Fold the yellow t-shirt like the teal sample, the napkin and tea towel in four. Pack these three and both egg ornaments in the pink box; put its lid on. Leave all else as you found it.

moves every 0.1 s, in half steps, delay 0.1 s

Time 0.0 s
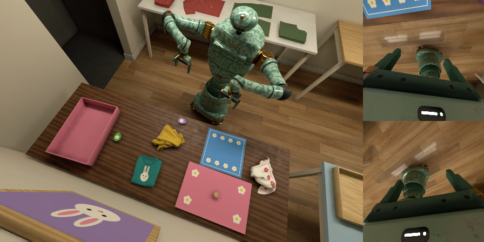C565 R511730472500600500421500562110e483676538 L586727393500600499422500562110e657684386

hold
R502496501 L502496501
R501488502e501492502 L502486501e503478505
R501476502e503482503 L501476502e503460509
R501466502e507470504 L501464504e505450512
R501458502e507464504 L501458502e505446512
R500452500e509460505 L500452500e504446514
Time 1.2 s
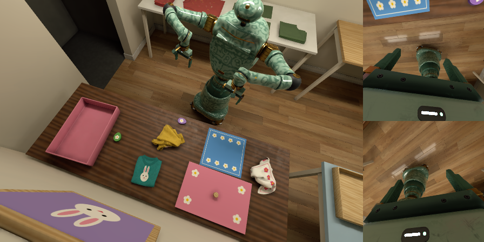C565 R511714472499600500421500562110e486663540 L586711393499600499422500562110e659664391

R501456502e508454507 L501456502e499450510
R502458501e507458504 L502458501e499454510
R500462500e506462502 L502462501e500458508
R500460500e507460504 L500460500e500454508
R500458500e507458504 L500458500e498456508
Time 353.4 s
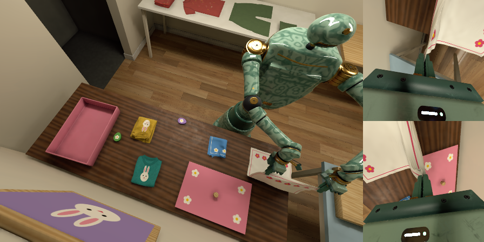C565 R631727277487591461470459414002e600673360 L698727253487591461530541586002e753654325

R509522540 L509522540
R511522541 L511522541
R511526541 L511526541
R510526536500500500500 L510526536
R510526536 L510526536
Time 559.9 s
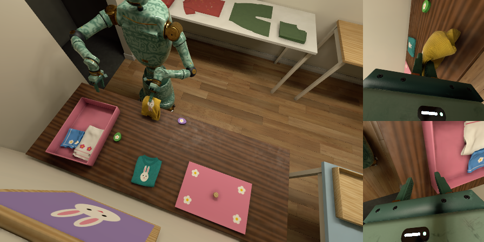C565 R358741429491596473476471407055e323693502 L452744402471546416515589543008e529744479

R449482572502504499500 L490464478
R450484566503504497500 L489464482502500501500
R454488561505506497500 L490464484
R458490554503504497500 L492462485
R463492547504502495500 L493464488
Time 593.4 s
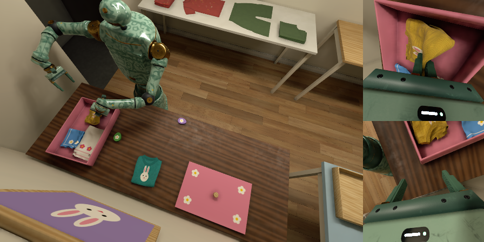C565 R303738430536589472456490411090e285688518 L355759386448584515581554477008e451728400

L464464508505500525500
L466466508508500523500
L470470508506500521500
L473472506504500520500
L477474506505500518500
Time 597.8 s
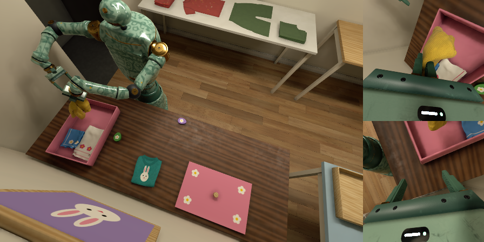C565 R303738430536589472456490411090e285688518 L335715386442581505581558493008e432702396

hold
hold
hold
L500498500
hold
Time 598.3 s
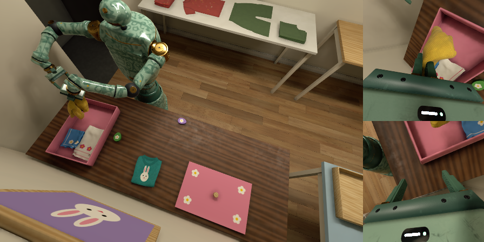C565 R303738430536589472456490411090e285688518 L335713385443582504582557494008e430698396

hold
hold
hold
hold
hold
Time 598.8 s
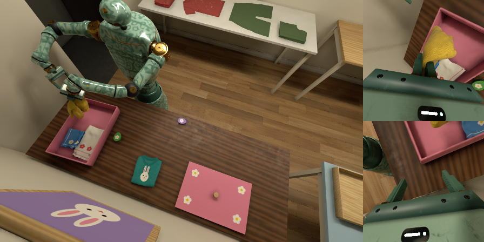C565 R303738430536589472456490411090e285688518 L334713385443582504582557494008e430698396

hold
hold
hold
hold
hold
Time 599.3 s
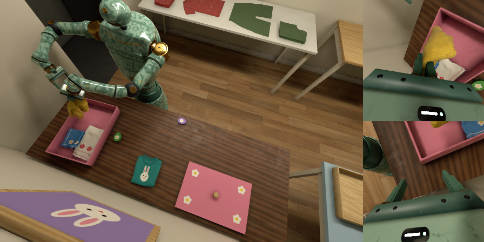C565 R303738430536589472456490411090e285688518 L334713385443582504582557494008e430698396

hold
hold
B500500497
B500500485
B501500467
B501500450
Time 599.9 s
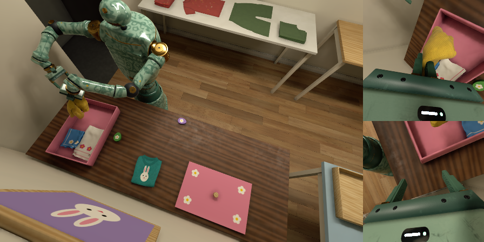C565 R302738431535589471454490412090e285688520 L333713387443582505582557493008e429698396

B501500441
B501500440
B501500446
B500500460
B500500480
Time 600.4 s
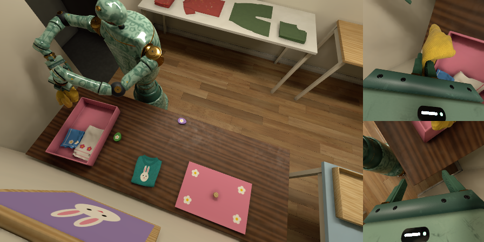C565 R291738457529589465437490423090e292688547 L312713407445582516579557477007e408698397

hold
hold
hold
hold
hold
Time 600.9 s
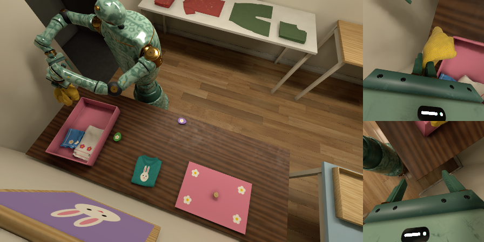C565 R289738461528589464435490425090e294688551 L309713411446582518578557474007e404698397

hold
hold
hold
hold
hold
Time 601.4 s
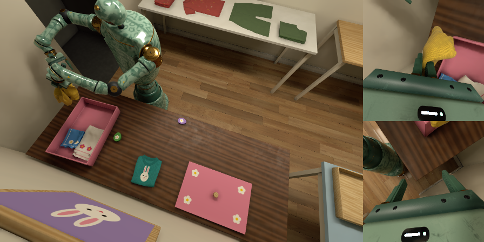C565 R289738462528589464435490425090e293688551 L309713411446582518578557474007e404698397

hold
hold
hold
hold
hold
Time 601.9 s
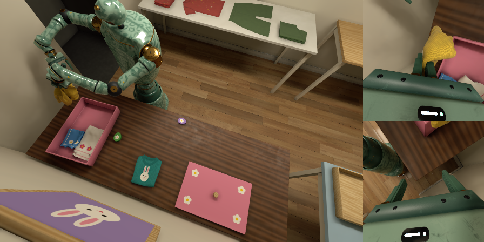C565 R289738462528589464435490425090e293688551 L309713411446582518578557474007e404698397

hold
hold
hold
hold
hold
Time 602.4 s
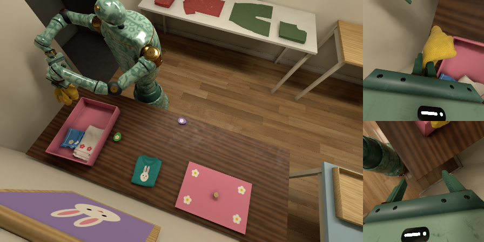C565 R289738462528589464435490425090e294688551 L309713411446582518578557474007e404698397

hold
hold
hold
hold
L485500489501498502500
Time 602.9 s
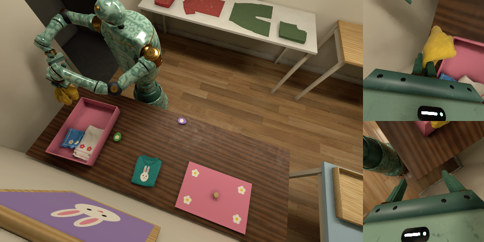C565 R289738462528589464435490425090e294688551 L309713411446582518578557474007e404698397

L467500479501498504500
L461502478500498506500
L465502479500496506500
L469502480502496507500
L474506484502496507500
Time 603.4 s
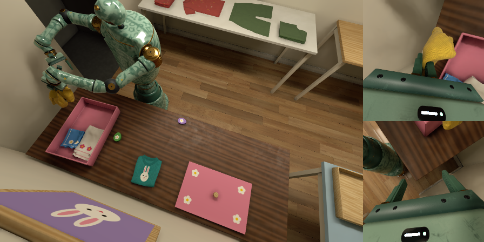C565 R289738462527589464435490425090e294688551 L301714406443580518577560476007e400696401

L478508489
L486510491501498504500
L490514493
L492522493
L493528496499500502500
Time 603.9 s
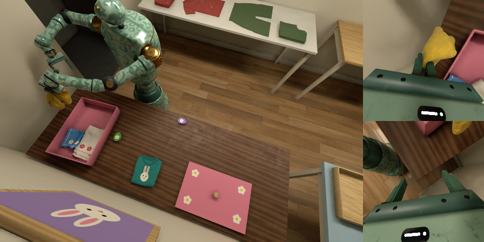C565 R289738462527589464435490425090e294688551 L296717403440578518575563479008e398695404

L495532496
L497532497499500502500
L496530499
L498528499501498502500
L502524501501500504500
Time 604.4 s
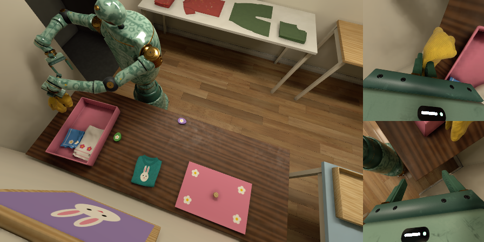C565 R289738462527589464435490425090e293688551 L294725402439577518574564479008e397698406

L509522497
L514522494501500504500
L521520494
L525518495501500502500
L527516494501500504500
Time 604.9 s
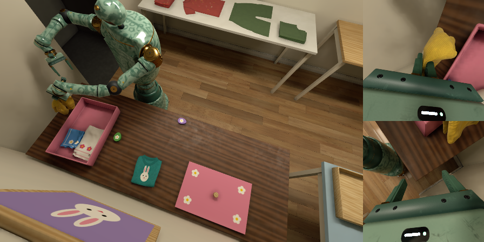C565 R289738462528589464435490425090e294688551 L296731401436575518572566480008e402706403

L530516492501500504500
L530514492503500505500
L527512494503500505500
L528510492503500505500
L530510492502502507500
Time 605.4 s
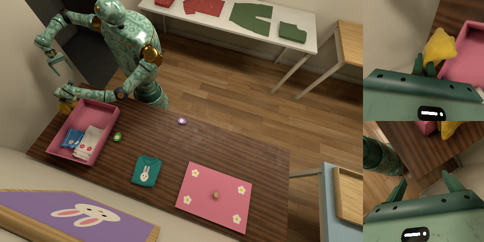C565 R289738462528589464435490425090e294688551 L304736399433572519569570481008e410714398

L532510491
L534510492501500504500
L532508491502500507500
L531510493502500507500
L530510492503500505500
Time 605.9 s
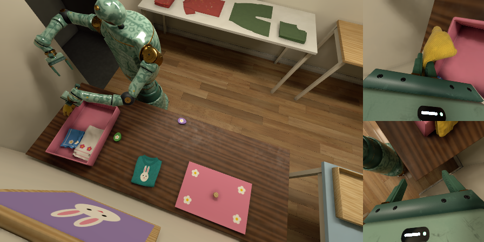C565 R289738462528589464435490425090e294688551 L311738397430569520566573481008e420722394

L530512492501500504500
L530514492
L527516494501500502500
L527516494501500502500
L527516494501502502500
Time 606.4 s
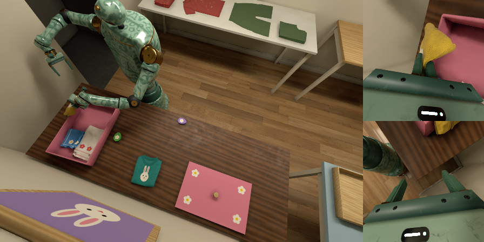C565 R289738462528589464435490425090e294688551 L319742394427565520563576482007e428727393

L528516492501500502500
L527516494501500502500
L525516493501500504500
L525516495
L523516494
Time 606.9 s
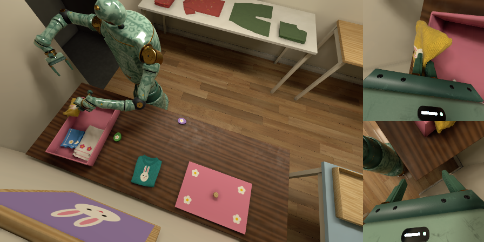C565 R289738462528589464435490425090e294688551 L326746392425563521561577483008e436732392

L523514494
L521512494501500498500
L520514496499500496500
L520514496
L520514496499500496500
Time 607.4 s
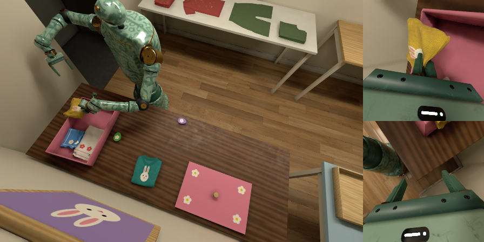C565 R289738462528589464435490425090e294688551 L332751390426564521561577483008e442734392

L518512495
L516510495499500498500
L509506497499500498500
hold
hold
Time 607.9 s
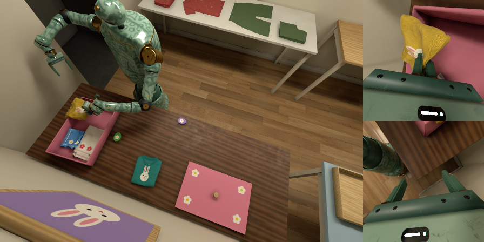C565 R289738462528589464435490425090e293688551 L336754389428566520563575482007e445734391

hold
hold
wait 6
L506510500499500496500
L511522499497500489500
L513526498496500486500
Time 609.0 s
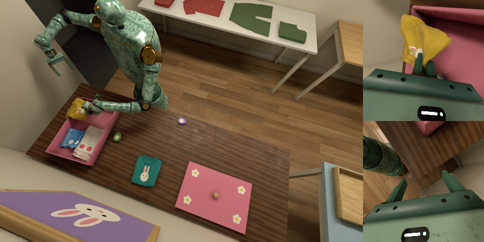C565 R289738462528589464435490425090e294688551 L336755389429567520565574482007e445734391

L511524497496500486500
L513524498496500486500
L513522500495500488500
L513520498497500489500
L513518498499500491500
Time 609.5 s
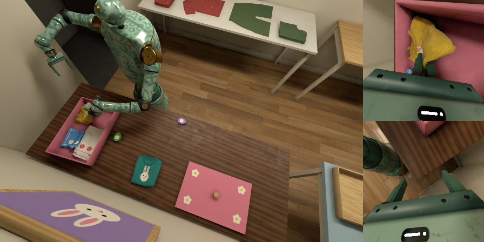C565 R289738462528589464435490425090e293688551 L339762388437576517573565479007e444733390

L513518498497502491500
L515518498497500491500
L516514496499500491500
L516514496499500491500
L516512496497500491500
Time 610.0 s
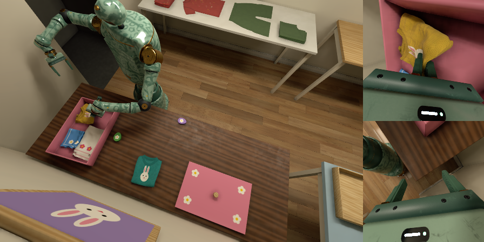C565 R289738462528589464435490425090e293688551 L343767388444581516578558478007e445732390

L518512497497500491500
L518508497499500491500
L518508497499500491500
L518506495497500491500
L520506496497500491500
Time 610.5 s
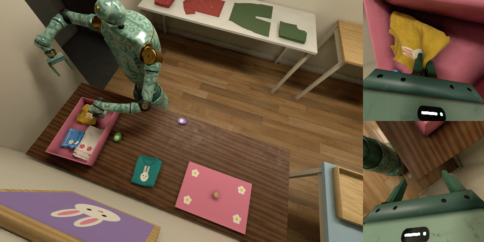C565 R289738462528589464435490425090e294688551 L347770386451586514583551477007e446731389

L520504496497500491500
L520502496499500491500
L520502496499500491500
L520502496497502489500
L520500496497502489500
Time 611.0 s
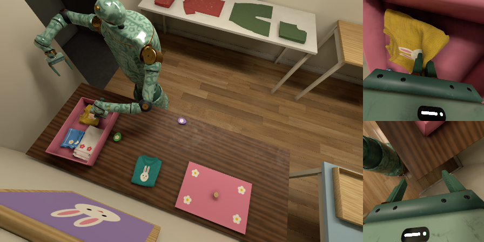C565 R289738462528589464435490425090e294688551 L352771385457590512586544476007e447730387

L518500495497500491500
L513500498
hold
L502500501501500498500
hold
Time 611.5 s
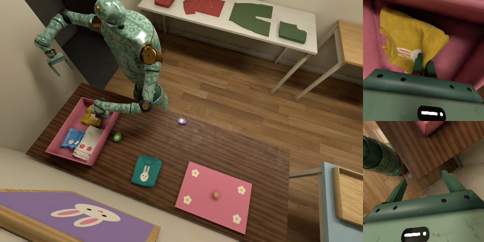C565 R289738462528589464435490425090e294688551 L356771384464593510589537475007e448728386

hold
L500498500
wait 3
L502500501499500502505
hold
L502500499500500500510
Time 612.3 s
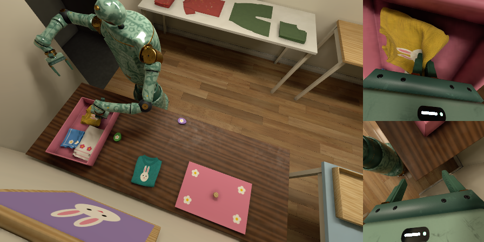C565 R289738462528589464435490425090e294688551 L356771384464593510589537475007e448728386

L502498501
L502498501
hold
hold
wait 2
L504498499501500498512
